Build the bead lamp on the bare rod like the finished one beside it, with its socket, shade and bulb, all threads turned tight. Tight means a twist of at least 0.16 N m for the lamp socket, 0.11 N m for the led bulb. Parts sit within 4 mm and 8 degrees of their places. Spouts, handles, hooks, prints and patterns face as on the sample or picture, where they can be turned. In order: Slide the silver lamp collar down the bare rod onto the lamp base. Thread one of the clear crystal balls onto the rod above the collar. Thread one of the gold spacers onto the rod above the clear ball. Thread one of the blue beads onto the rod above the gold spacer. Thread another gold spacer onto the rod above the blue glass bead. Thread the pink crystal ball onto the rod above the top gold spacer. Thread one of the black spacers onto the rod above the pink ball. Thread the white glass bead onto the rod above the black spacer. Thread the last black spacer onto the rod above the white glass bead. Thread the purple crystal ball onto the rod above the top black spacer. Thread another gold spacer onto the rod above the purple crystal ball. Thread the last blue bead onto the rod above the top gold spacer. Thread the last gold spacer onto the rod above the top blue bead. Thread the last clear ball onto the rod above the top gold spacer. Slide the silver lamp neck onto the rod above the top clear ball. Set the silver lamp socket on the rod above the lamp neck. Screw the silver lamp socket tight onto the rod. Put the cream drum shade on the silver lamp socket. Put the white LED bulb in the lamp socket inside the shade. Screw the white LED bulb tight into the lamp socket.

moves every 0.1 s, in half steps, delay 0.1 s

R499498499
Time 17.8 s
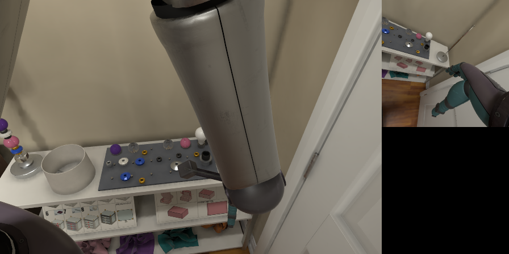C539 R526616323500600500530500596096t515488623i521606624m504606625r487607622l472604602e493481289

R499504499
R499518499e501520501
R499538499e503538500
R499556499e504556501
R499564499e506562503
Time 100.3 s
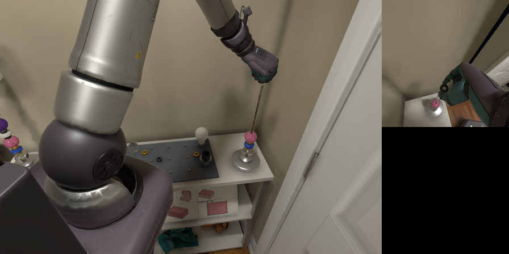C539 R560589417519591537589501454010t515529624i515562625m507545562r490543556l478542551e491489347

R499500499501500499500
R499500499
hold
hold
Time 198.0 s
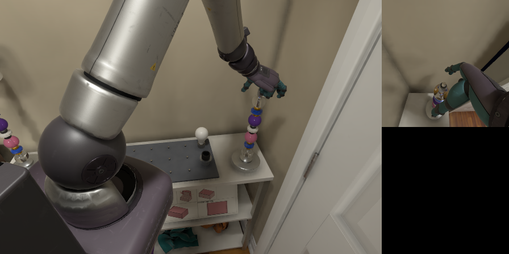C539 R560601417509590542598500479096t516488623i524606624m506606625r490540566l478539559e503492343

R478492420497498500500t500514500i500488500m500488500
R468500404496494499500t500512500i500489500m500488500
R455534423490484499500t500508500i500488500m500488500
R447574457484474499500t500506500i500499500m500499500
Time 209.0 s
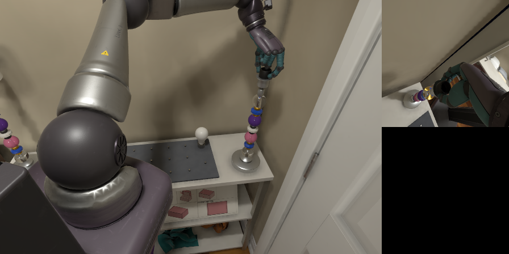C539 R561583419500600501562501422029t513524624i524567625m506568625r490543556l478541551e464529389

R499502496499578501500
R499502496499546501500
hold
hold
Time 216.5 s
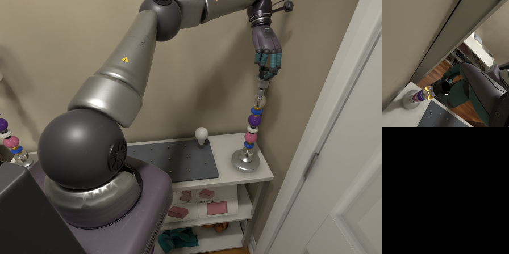C539 R561583418501600500524500403032t514522624i524569625m505570626r490543556l478542551e483536389

R500500497501478501500t501495500i500507500m500506500r500499502l500499501e470500507
R497500497501454501500m501504500r500498506l501498506
R497498497501420501500t501498500i500502500r500499504l500499504
R496498499500390500500r500497504l500499503
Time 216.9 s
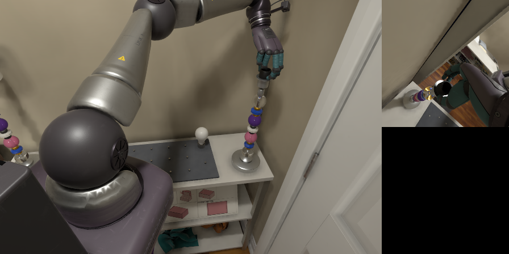C539 R561584419500600501538501407043t514518624i524576625m506576626r490541560l479540554e479536389

R497498497499368499500r500498504l501498503
R497498497500358497500
R499498496500354497500l501499502e423386441
R499500496500352497500r500501501l500500501
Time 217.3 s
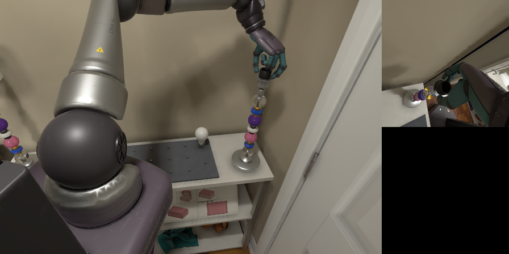C539 R561583419498600501593502462043t515517624i524576625m506576626r490539564l479538558e457520385

R500502494500356497500r500501501
R499502496500360497500r500501501l500501501
R499500496500368497500r500500501
R499496499503376497500l500501501
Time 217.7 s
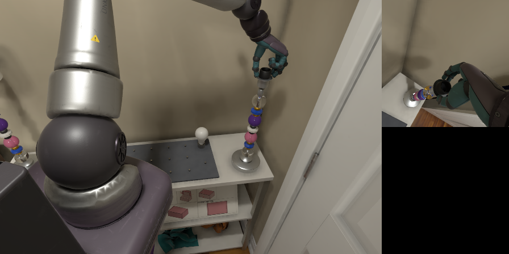C539 R561585418498600499596502529043t515517624i524576625m506576626r490540565l479539559e461503373

R499490501503382497500
R499488501504384499500
R499488501504382499500e633488401
R500488500504376499500e625512427
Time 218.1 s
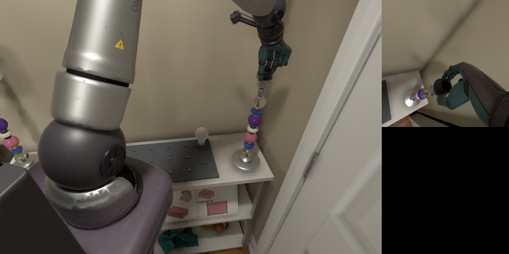C539 R560585418499600498552503585043t515517624i524576625m506576626r490540566l478539560e488488348

R500490500506366500500e621536454
R500490500506368500500
R501494499504380501500
R501494496504408501500
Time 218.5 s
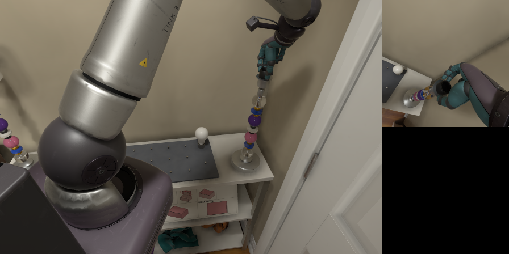C539 R560584419501600499485501599043t515517624i524576625m506576626r490540566l478539560e506494343

R500496494503444503500
hold
hold
hold
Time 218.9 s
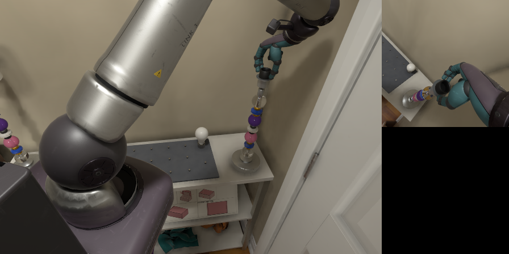C539 R561584418500600500461500592043t515517624i524576625m506576626r490540566l478539560e511498343

hold
Rt500504500i500496500m500495499
Rt500505500m500495499
Ri500496500m500495500
Rt500504500i500496500m500496500
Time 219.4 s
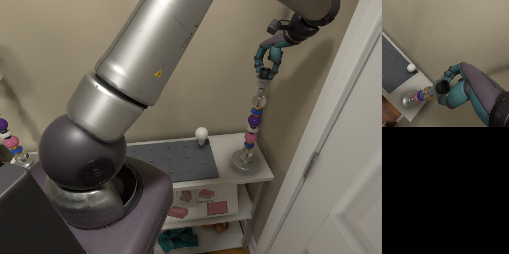C539 R561584418500600500461500592036t515521624i524572625m506571625r490540566l478539560e512498343

Ri500496500m500496500
Rt500499500i500496500m500501500
Rt501506499i499498499m500497499
Rt501514497i499495499m500493498r500500497l500500497
R500498497500502500500t501516497i499494499l501500497
R499498499500524500500t501514497i499494499r500500497
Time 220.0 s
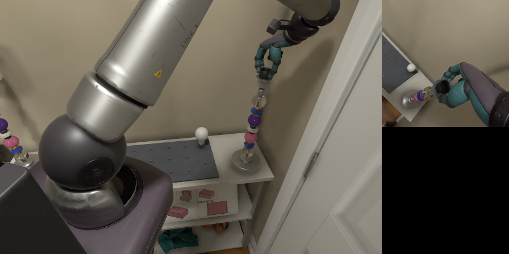C539 R561584418500600500461500592031t515523624i524569625m506569625r490540565l478539559e511498343

R499498499500550500500t501515497i499492498m500492498r500500497l501501498
R497500500499586499500r500500497l501500498
R497500500499616499500r500500497l500500498
R499500499499630499500t502516496m499492497r500500497l500500498
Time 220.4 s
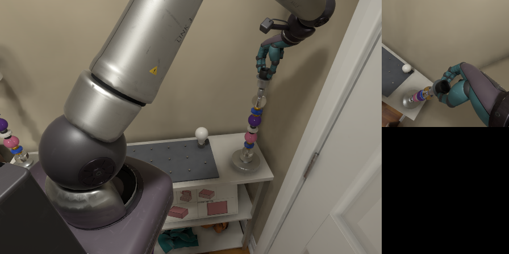C539 R561584418499600499489501599030t515524624i524569625m507568625r490540561l479540555e503492342

R499500499501634499500t502519495i499492498m499491497l500500498
R499502499501626499500t503521494i499491498r500501498l500501498e368484572
R499502499501620499500m500491497l500501498
R500502500500614497500i499490498
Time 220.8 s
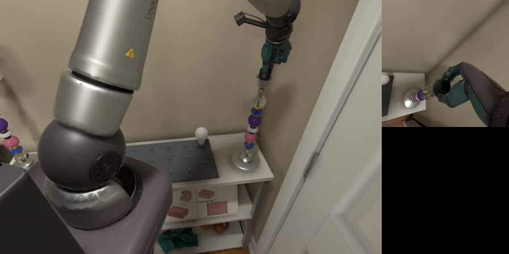C539 R561584418499600499557501582029t515524624i524569625m506568625r491540558l479540552e484488350

R500502500499618499500t502521494r499501499l500501499
R500500500499624499500
R500498500497632497500
R500498500497640497500r500502499
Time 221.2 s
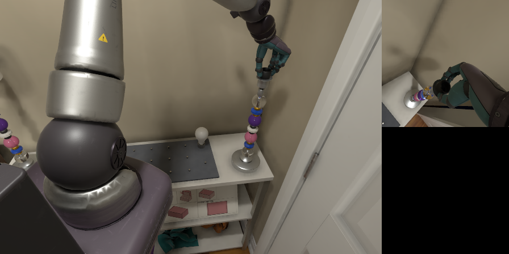C539 R561584418498600501592502539029t515524624i524568625m506568625r490541557l478541551e467496366

R500498500497646497500
R501498499497648497500
R501500499496648499500
R501500499497648500500t505522494i498492498e619612544
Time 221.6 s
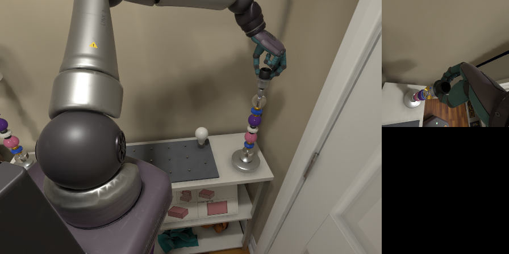C539 R561584419499600501593501463029t513523624i524567625m506568625r490543556l478542551e457519384

R501500496497634500500
R500500494496616501500
R499500493497580503500t507521494m500489496
R500500494497546503500
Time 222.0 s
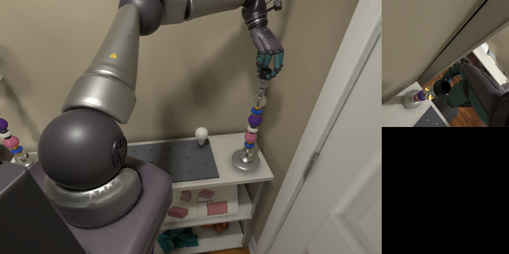C539 R561584419501600501537500407030t512524624i523568625m506569625r490543556l478542551e479536389

R499500496
hold
hold
hold
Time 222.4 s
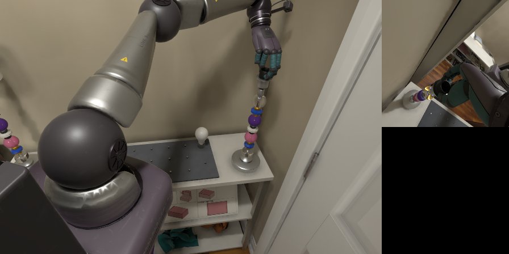C539 R561584419501600500524500403030t514524624i523568625m506569625r490543556l478542551e482537389

Rt503514497i499494498m500493498
R501500496500498500500t501503500i500498500m500498500
R501500496500496500500t500498500i500501500m500501500
R501500496499492501500t500497500i500504500m500504500
R501500499499472501500t501495500i500506500m500506500r500500501l500500501
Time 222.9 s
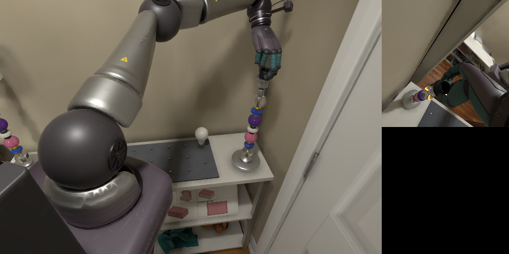C539 R561584418501600500524500403032t514522624i523569625m506570625r490543556l478542551e482537389

R500500497500444503500t501495500i500506500m500506500r500497503
R499498499501410501500t501497500i500503500m500503500r500498506l501498505e388464505
R497498497500382500500t500499500r500499504l500499503
R497498497499364499500t500501500r500500503l501497504
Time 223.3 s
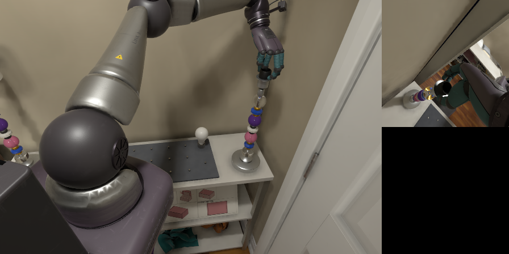C539 R561584419499600501547501412044t515517624i523576625m506576625r490541559l478541553e474533390

R496498496499356499500r500500502l501498503
R497500494500354497500r500500502
R497500494500354497500r500500502
R499502496500358497500r500500502l500500501
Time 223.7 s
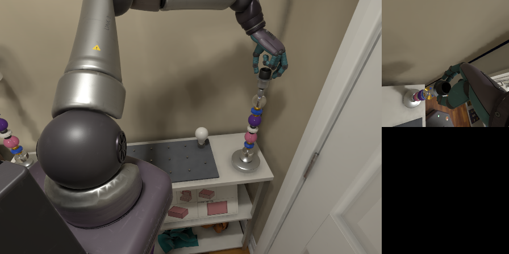C539 R561584419498600500595502468043t515518624i523576625m506576625r490541563l479538558e457519384

R497502497500362497500r500500502
R499500499501370499500l500501501
R499494499503378497500r500500501
R500490500503384497500l500501501e646438369
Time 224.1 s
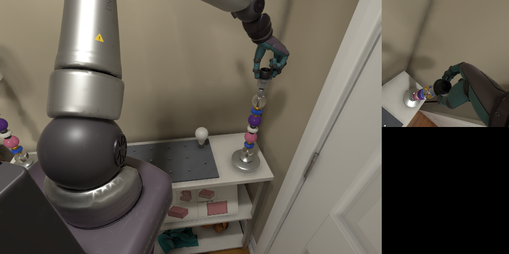C539 R561585418498600499591502542043t515518624i523576625m506576625r490540565l479538559e468496366

R499488501504384499500e639468387
R499488501504382499500e631496410
R500488500506372500500e628518432
R501490499506364500500
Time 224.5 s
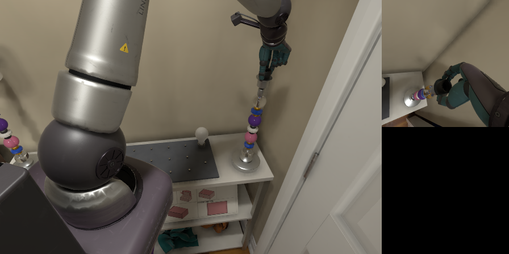C539 R560585418500600498541502591043t515518624i523576625m506576625r490540566l479539560e494489345

R503492497504370501500
R501494496504388501500
R501496496503420503500
hold
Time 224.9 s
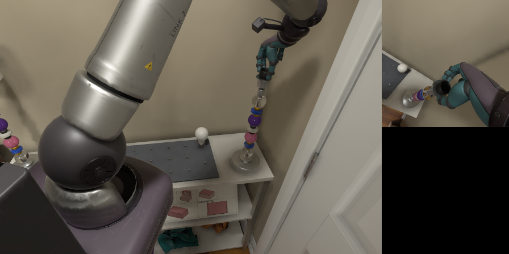C539 R561584419501600499481501598043t515518624i523576625m506576625r490540566l479539560e507495342

hold
R499498496501494501500
R497498497
hold
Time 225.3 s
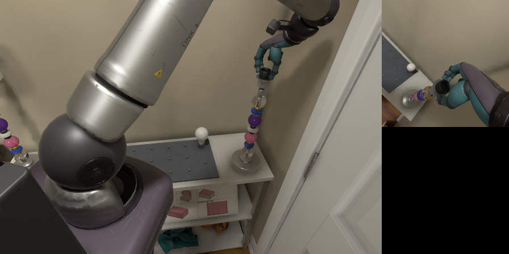C539 R561584418500600500462500592043t515518624i523576625m506576625r490540566l479539560e512498343

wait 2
Rt500502500i500498500m500497500
Rt500505500i500495500m500495500
Rm500495500
Rt500504500i500495500m500495500
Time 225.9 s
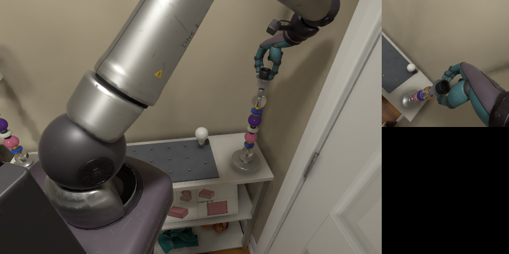C539 R561584418500600500462500592036t515521624i523573625m506572625r490540566l479539560e512498343

Rt500504500i500495500m500495500
Rt500504500i501500500m500495500
Rt500505499i500497499m500497499
Rt501514496i499493498m500494497r500500497l500500497
Rt502521494i498489497m500491496l501500497
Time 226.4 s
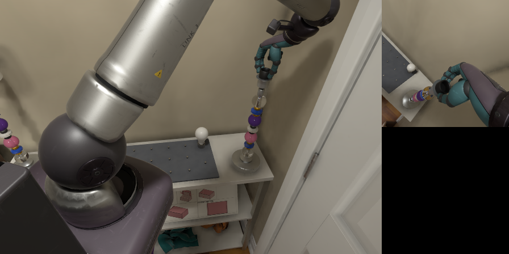C539 R561584418500600500462500592030t515524624i524570625m506569625r490540565l479539559e512498343

R499498499500518500500m500490496r500500497
R499498499500544500500t502520494i499489497m499489496r500500497l501501498
R499498499500580500500l500500498
R499498499499612499500i499489498r500500497l500500498
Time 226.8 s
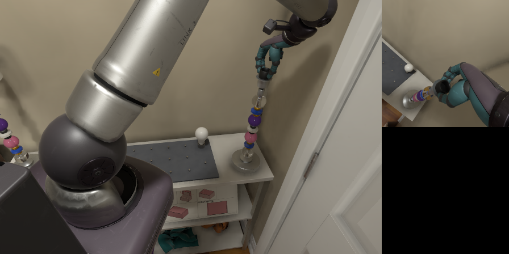C539 R561584418499600500479500598029t515525624i524569625m506568625r490540561l479540555e508495342

R499498499500628500500m500490497r500500497l500500498
R499498499499630499500
R499500499501626499500m500491497r500501497l500501498e370480566
R499500499500618497500
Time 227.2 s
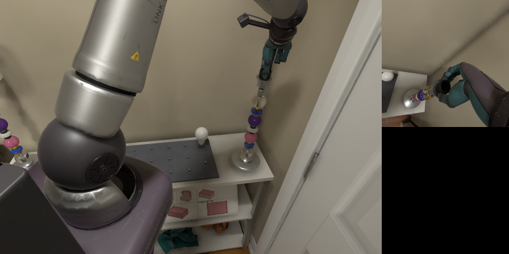C539 R561584418499600499539501592029t514524624i524569625m506568625r490540559l479540553e496489343

R499500499500614497500
R499502499499616499500t503521495r499501499l500501499
R500500497499622499500
R500498500497630497500
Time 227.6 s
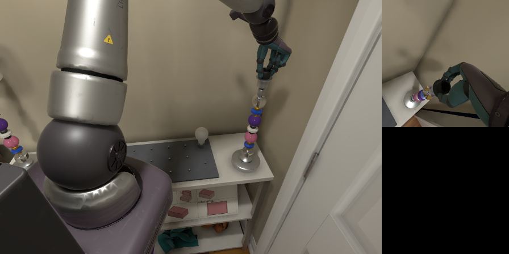C539 R561584418498600500586501550029t514524624i524568625m506567625r490542557l478541552e474491359

R500498500497638497500t504522494r500501499
R500498500497644497500
R500498500497646497500e501658596
R500500500496648499500
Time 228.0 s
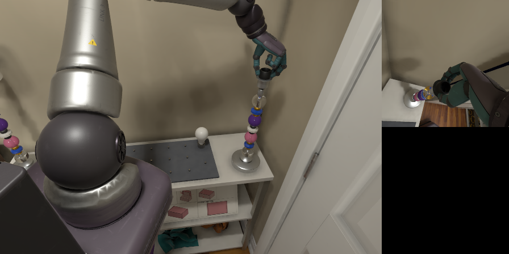C539 R561584418499600501598502478029t514524624i524568625m506567625r490542556l478542551e456512380

R501500499496648499500
R500500497496640501500
R500500494496622501500
R500500494497592503500
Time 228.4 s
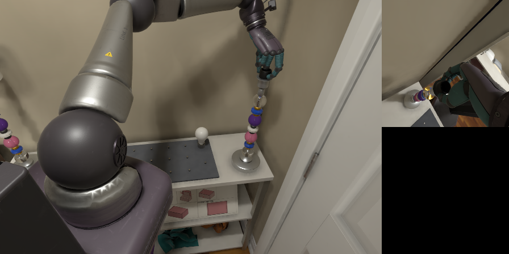C539 R561584419501600501553501415029t513524624i524568625m506568625r490543556l478542551e468531390

R499500493497556503500
hold
Rt506522494i498490497r500501500
hold
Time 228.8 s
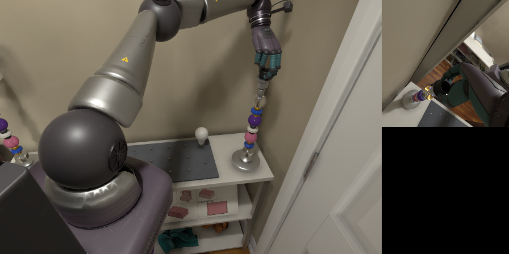C539 R561584418501600500523500403029t514524624i524568625m506568625r490543556l478542551e483537389

hold
Rt504517496i499491498m500492497
R501500499500498500500t501507499i500497499m500497499
R501500499500496500500t500499500i500501500m500501500
R501500499500490500500t500497500i500503500m500503500
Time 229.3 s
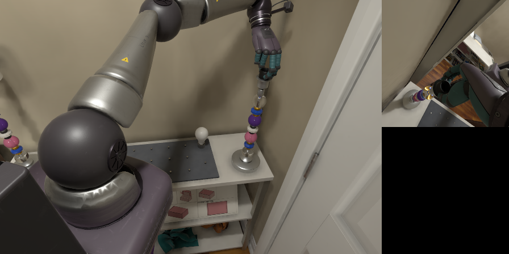C539 R561584418500600500523500403030t514524624i523569625m506568625r490543556l478542551e483536389

R501500496499470501500t500495500i500504500m500504500
R500500497499444501500t501494500i500506500m500506500r500500503l500499503e427486509
R497498497499410501500t501496500i500504500r500498506
R497498497500384500500t501499500r500499503l501497504
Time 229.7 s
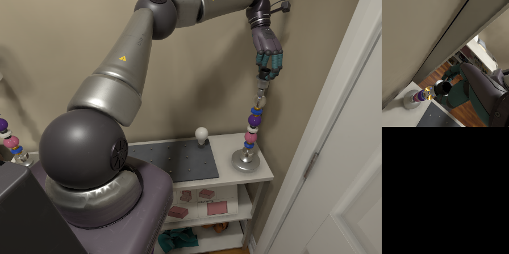C539 R561584419500600500536500407040t514519624i524574625m506573625r490543557l478541552e478535389

R497498497500366500500r500498505l501498503
R497498494499356499500r500499505l501499503
R497500494499354499500e436380437
R497502494500354497500l500500502
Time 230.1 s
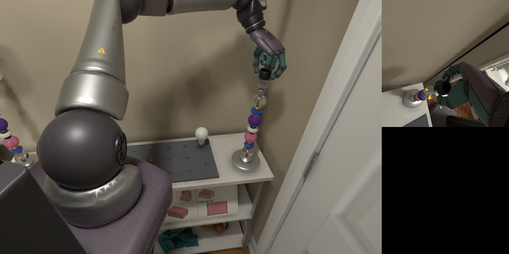C539 R561584419499600501586502449043t515518624i524576625m506576626r490541564l479539557e459524387

R499502496500358497500
R499502496500362497500l500500501
R500498497500370497500l500500501
R499494499503378497500
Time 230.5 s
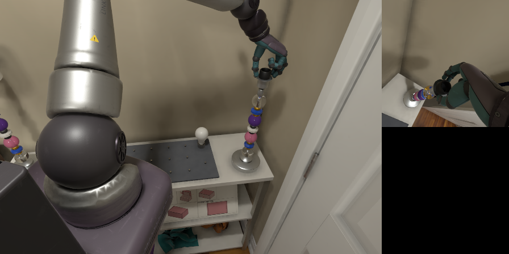C539 R561585418498600499597502524043t515518624i524576625m506576626r490541566l479539559e462501372

R500490500503384497500
R499488501504384499500e642468381
R500488500504382499500e632496405
R500488500506374500500e627520431
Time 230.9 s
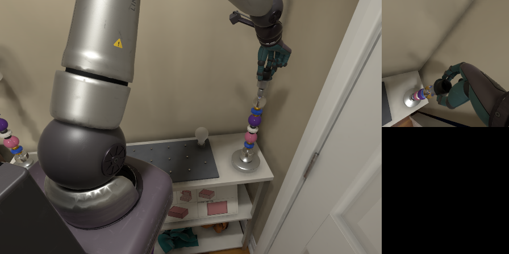C539 R560585418499600498562502578043t515518624i524576625m506576626r490541566l478539559e485488351

R501490499506366500500
R501492499504370501500
R503494497504386501500
R501496496504420501500
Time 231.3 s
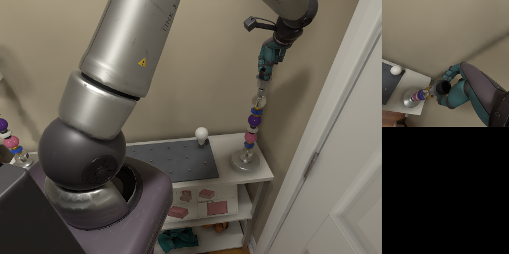C539 R560584419501600498498502600043t515518624i524576625m506576626r490541566l478539559e503492342

R500496494503454503500
hold
hold
hold
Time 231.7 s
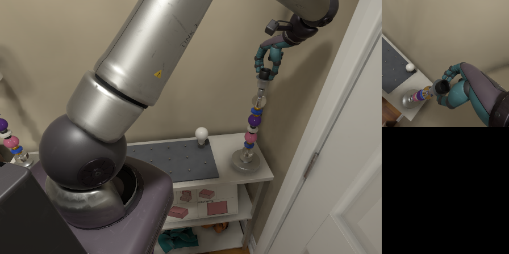C539 R561584418500600500464500593043t515518624i524576625m506576626r490541566l478539559e511498342

hold
Rt500505500i500495500m501495500
hold
Rt500505500i500495500m500495500
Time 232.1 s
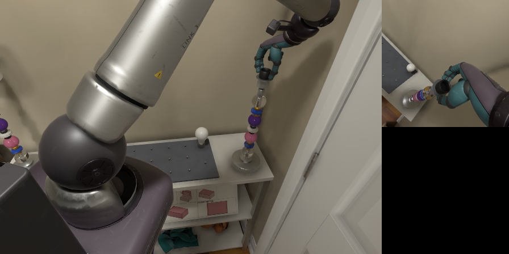C539 R561584418499600500463500593036t515521624i524572625m507573626r490541566l478539559e512498342

Rt500504500i500495500m500494500
Rt500504500i500498500m500494500
Rt500501500m500499500
Rt501510498i499495499m500496498r500500499l501501499
Rt501516496i499492498m499493497r500500497l501500497
R499500499500508500500t501515496l501500497
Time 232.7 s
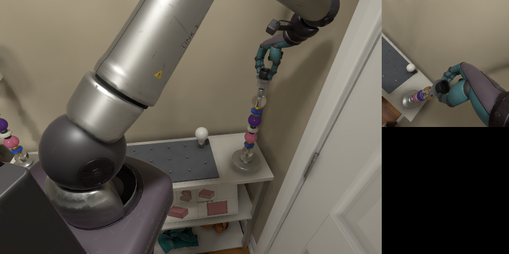C539 R561584418499600500463500593031t515524624i524570626m506569626r490541565l479539559e512498342

R499500499500530500500t501516496i499491498m500491497r500500497l501500497
R497498500500562500500i499491498r500500497l501501497
R497498500499596499500
R497500500499620499500t502517496i499491498r500500497l500500498
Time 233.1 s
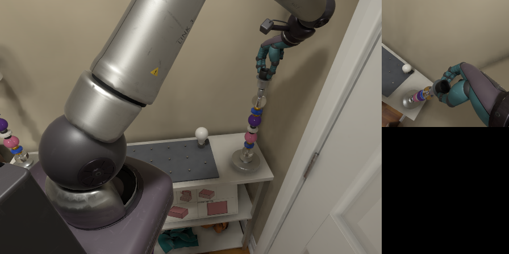C539 R561584418499600500481500598029t515525624i524569625m506569625r490541561l480540555e509496342

R499500499499630499500t502518495m499491497l500500498
R497500497501628499500t502521494i498490498m499490497r500501497e373470555
R499502499501622499500t503522494l500501499
R499502499500616497500l500501499
